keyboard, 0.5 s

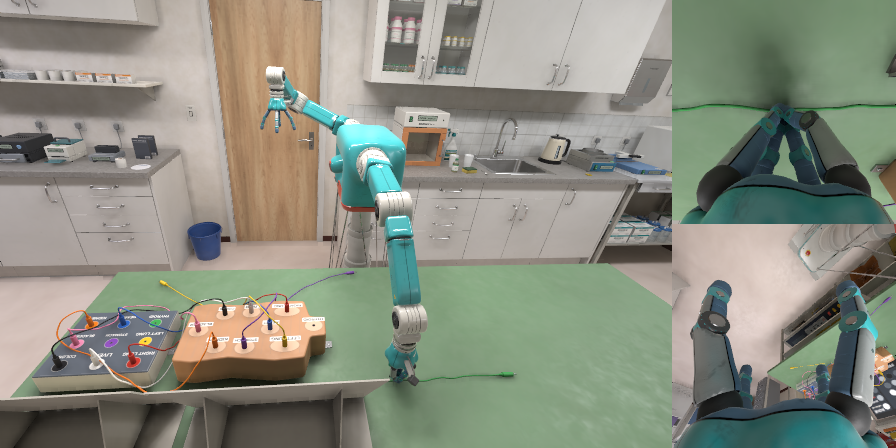R -251 282 1458, 1 100 0, 9 0 -100, 126, tips 0 -73 123, 72 0 123, 0 72 123, -72 0 123. L 202 758 557, 0 100 0, -63 0 -77, 0, tips 0 3 124, 5 0 127, 0 -4 127, -5 0 127. Base. Camera 1625, 2 47 88, 100 -5 0

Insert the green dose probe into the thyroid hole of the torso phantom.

L> d68 w45
